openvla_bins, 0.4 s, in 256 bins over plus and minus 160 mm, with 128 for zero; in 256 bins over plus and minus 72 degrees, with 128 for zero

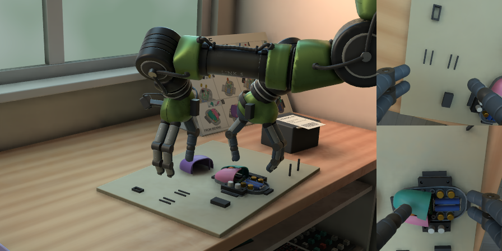R 144 74 1133, -3 96 29, 84 18 -52, 71, tips 0 -44 145, 12 43 147, -12 44 147. L -21 72 1039, -3 96 29, 51 -23 83, 74, tips 0 46 146, 12 -45 147, -12 -45 147. Base. Camera 457, 3 -96 -29

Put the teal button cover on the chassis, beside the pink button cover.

126 127 130 122 130 131 144 128 127 129 128 129 128 128 128 128 128 128 128 128 128 128 149 128 128 128 128 128 128 128 128 128 128 128 128
